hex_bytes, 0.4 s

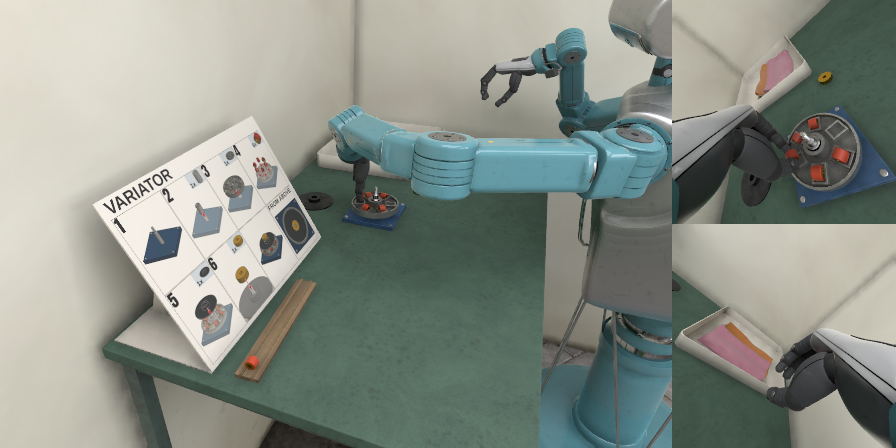R 429 361 1303, -29 94 19, -79 -35 51, 24, tips 15 27 124, 21 66 125, 4 66 125. L 55 506 1019, 0 100 0, -14 0 -99, 2, tips 15 -34 124, 16 -58 126, 6 -45 63. Base. Camera 565, 0 50 86, 100 0 0

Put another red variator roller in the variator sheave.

800800800800800800BED8008008008008008008008008007FE808813800800800FF5800800800800800800800800800800800800
